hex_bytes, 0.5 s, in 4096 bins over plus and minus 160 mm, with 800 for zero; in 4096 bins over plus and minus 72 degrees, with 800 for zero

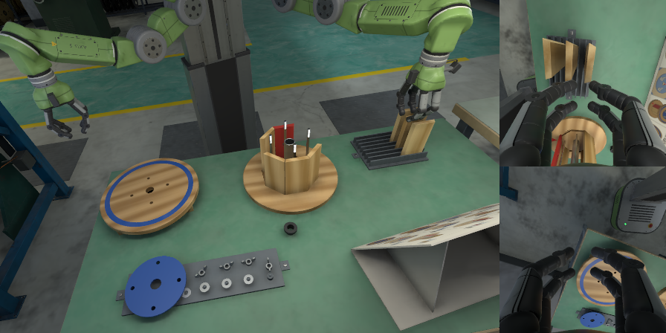R -569 448 691, 0 100 0, 86 0 51, 24, tips 19 -20 147, 18 20 146, -18 20 147, -18 -20 146. L 424 480 687, -1 100 1, 22 2 -98, 17, tips 19 16 146, 18 -16 146, -18 -16 146, -18 16 146. Base. Camera 660, -6 68 73, 100 9 0

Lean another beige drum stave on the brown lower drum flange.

800800800800800800CF38008008008008008008008008008008008009E38648327FB80185CDE5800800800800800800800800800800800800800800800
